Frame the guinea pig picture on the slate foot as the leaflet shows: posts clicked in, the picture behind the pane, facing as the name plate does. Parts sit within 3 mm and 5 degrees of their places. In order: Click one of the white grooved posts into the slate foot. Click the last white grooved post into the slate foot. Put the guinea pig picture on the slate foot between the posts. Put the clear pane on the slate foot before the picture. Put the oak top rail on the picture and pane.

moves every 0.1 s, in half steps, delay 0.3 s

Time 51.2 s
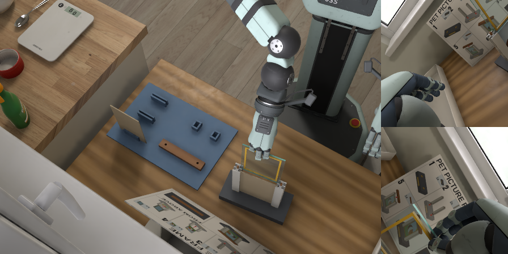C562 R529751363496600495468494405000t513534605i519546605m506544606r492537546e507681446 L596755375501600501541499591081t513510603i518411604m503411605r489410602e656660408

R499500503
R498514501
R497532499502500499500e495526487
R500544500
R499552503
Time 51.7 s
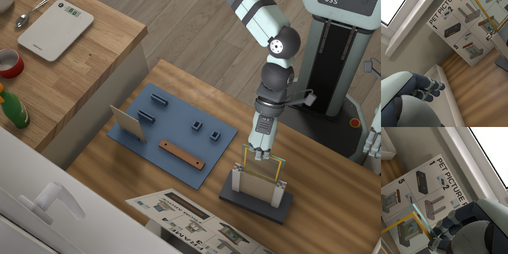C562 R529751363496600495468494405000t513534605i520546605m505544605r492537546e507682445 L596755375501600501541499591081t513510603i518411604m503411605r489410602e656660408

R499556503
R501558502
R501560502
R501560502
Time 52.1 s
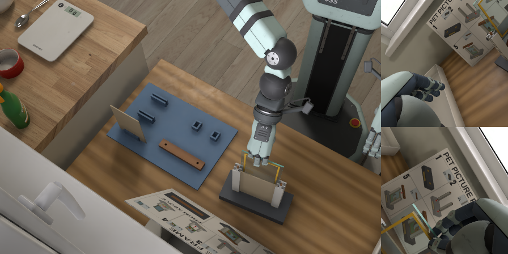C562 R529762363497600496468495405000t513534605i520546605m505544605r492537546e506688442 L596755375501600501541499591081t513510603i518411604m503411605r489410602e656660408

R499554503
R499546503
R499534503
R500524500e500524493
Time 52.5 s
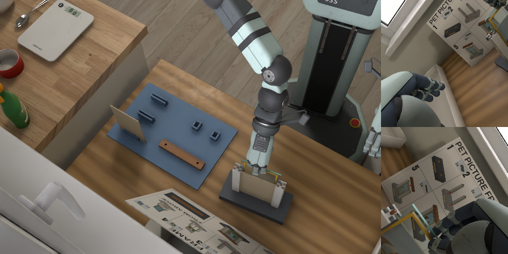C562 R529775363497600496468495405000t513534605i520546605m505544605r492537546e506695439 L596755375501600501541499591081t513510603i518411604m503411605r489410602e656660408

R501512502
hold
hold
Rt500501500i500502500m501502500
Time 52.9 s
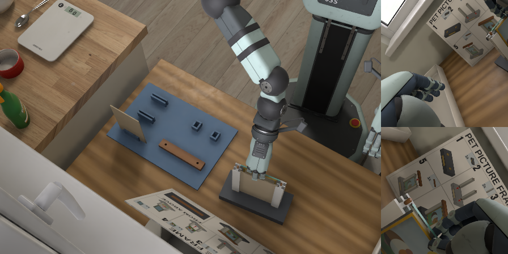C562 R529783363497600496468495405000t513533605i520545605m505544605r492537546e506700438 L596755375501600501542499591081t513510603i518411604m503411605r489410602e656660408

Rt500501500
Rt500501500i500502500m501502500
Ri499503500m501503500
Rt500501499i500502500m500503500
Ri500502500
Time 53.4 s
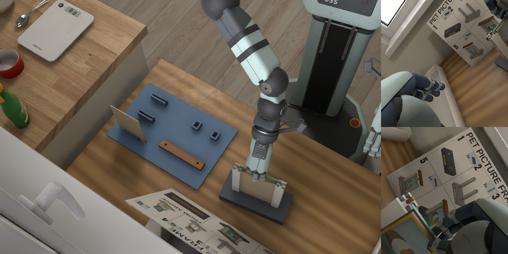C562 R529783363497600496468495405002t513532605i520547605m506546605r492537546e506700438 L596755375501600501541499591081t513510603i518411604m503411605r489410602e656660408

Ri501502500m500503500
Ri501502500
Rt500502500i501502500m500503500
Ri500502500m500503500
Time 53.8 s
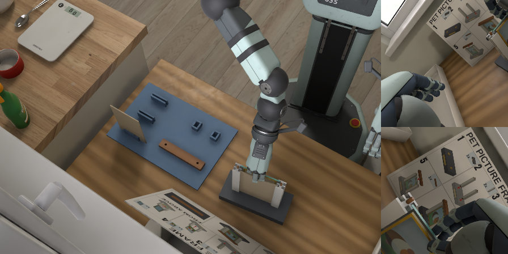C562 R529783363497600496468495405005t513532605i520550605m506549605r492537546e506700438 L596755375501600501541499591081t513510603i518411604m503411605r489410602e656660408

Ri500502500
Ri500502500m500503500
R498500501i502508500m501508500
R498506501
R499512503
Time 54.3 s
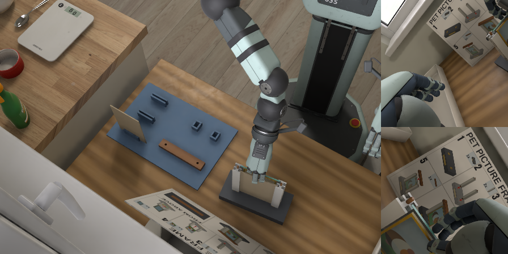C562 R529783363497600496468495405008t513532605i521553605m506553605r492537546e506699438 L596755375501600501541499591081t513510603i518411604m503411605r489410602e656660408

R501514502
R501512502
R499506503
R499502503
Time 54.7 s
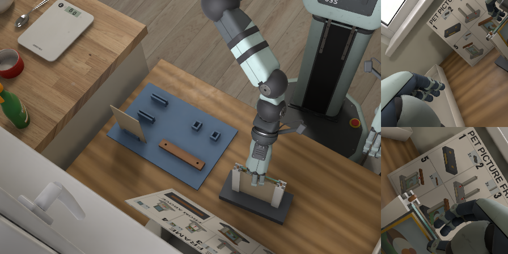C562 R529785363497600496468495405016t513532605i523560605m507560605r492537546e506701438 L596755375501600501541499591081t513510603i518411604m503411605r489410602e656660408

hold
hold
R502500503t499492499i497494500m498494500r500498506
R502494508t499487499i497497500m498497500
R501470506t499484499i498502500m498502500
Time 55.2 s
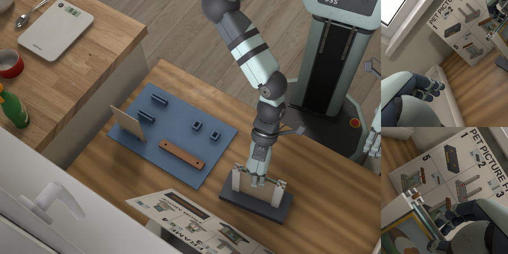C562 R529786363497600496468495405016t513532605i523560605m507560605r492537546e506701438 L596755375501600501541499591081t513510603i518411604m503411605r489410602e656660408

R493442504t500487500i499508500m500508500r500499504
R472430516500504500500t500489500i500511500m500510500r500499504
R450430534502506499500t500491500i500510500m500510500
R431442545502508499500r500500501e451472552
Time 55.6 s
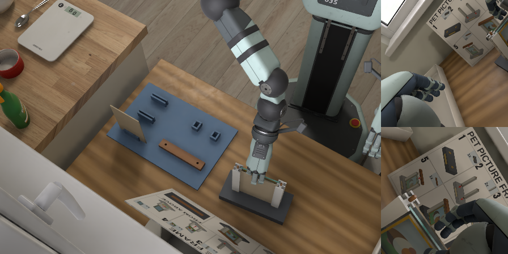C562 R528780364497600496468495405031t512517604i520561605m505561606r492534553e505697439 L596755375501600501541499591081t513510603i518411604m503411605r489410602e656660408

R419458552502510499500
R412472556502512499500
R412482556501512497500
R413498558502512496500
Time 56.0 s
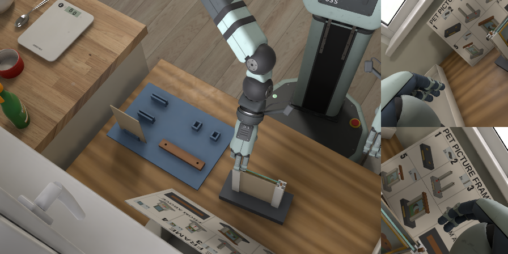C562 R514767372497600497462496408049t512509604i520571605m505570606r492534555e495690451 L596755375501600501542499591081t513510603i518411604m503411605r489410602e656660408

R417516556503512498500
R423542550502510499500e462534546
R430562543502508499500e465546539
R442578536502508499500e473550525
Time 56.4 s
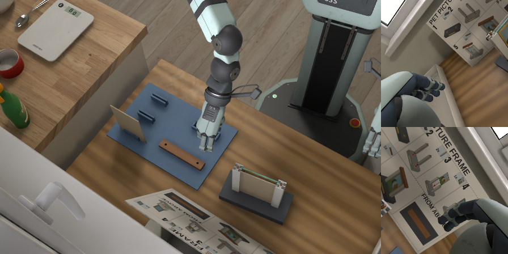C562 R495767384499600498453498412050t512508604i520571605m505571606r492534555e485690465 L596755375501600501542499591081t513510603i518411604m503411605r489410602e656660408

R452586533500506500500
R457590530500506500500
R460592526500506500500
R465590523500504500500
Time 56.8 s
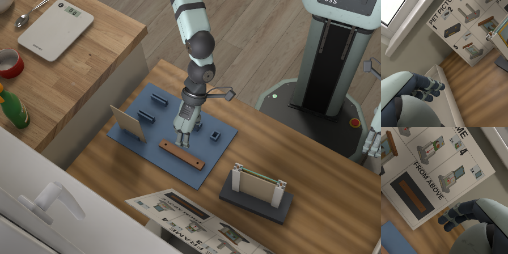C562 R481784393500600500448500414050t512508604i520571605m505571606r492534555e478700473 L595755375501600501541499591081t513510603i518411604m503411605r489410602e656660408

R472584519500504500500
R484570512
R497554506
R502530503
